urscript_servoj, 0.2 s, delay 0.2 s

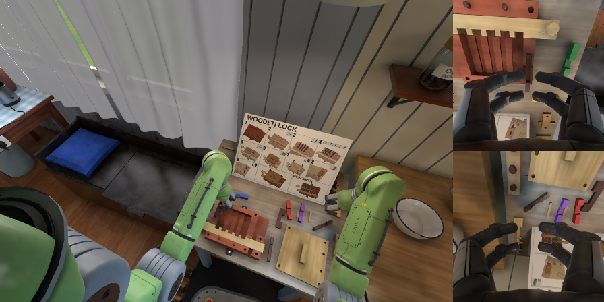R joints 14 10 0 111 123 144 19, 488 -300 962, 17 -4 -98, 1 100 -4, 30, tips 18 -23 130, 18 23 131, -18 23 131, -18 -23 130. L joints -11 -16 41 80 49 -134 -36, 439 131 905, 0 0 -100, 10 99 0, 16, tips 18 17 130, 18 -14 130, -18 -14 130, -18 14 130. Torso joints 822. Base. Camera 107 18 1663, 61 15 -78, 24 -97 0
servoj([0.2462, 0.1769, 0.0023, 1.9343, 2.1418, 2.5175, 0.3287]) # right
rq_move(195) # right
set_thumb([0.018, -0.023, 0.130]) # right
set_index([0.018, 0.023, 0.131]) # right
set_middle([-0.018, 0.023, 0.131]) # right
set_ring([-0.018, -0.023, 0.130]) # right
servoj([-0.1848, -0.2734, 0.7197, 1.3951, 0.8573, -2.3303, -0.6262]) # left
rq_move(224) # left
set_thumb([0.018, 0.017, 0.130]) # left
set_index([0.018, -0.014, 0.130]) # left
set_middle([-0.018, -0.014, 0.130]) # left
set_ring([-0.018, 0.014, 0.130]) # left
set_torso([0.822])
set_base([0.000, 0.000, 0.0000])

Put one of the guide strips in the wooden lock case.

rq_move(194) # right
set_index([0.018, 0.023, 0.130]) # right
set_middle([-0.018, 0.023, 0.130]) # right
servoj([-0.1845, -0.2599, 0.6888, 1.3898, 0.8324, -2.2932, -0.6739]) # left
set_thumb([0.018, 0.016, 0.130]) # left
set_index([0.018, -0.016, 0.131]) # left
set_middle([-0.018, -0.016, 0.131]) # left
set_ring([-0.018, 0.016, 0.131]) # left
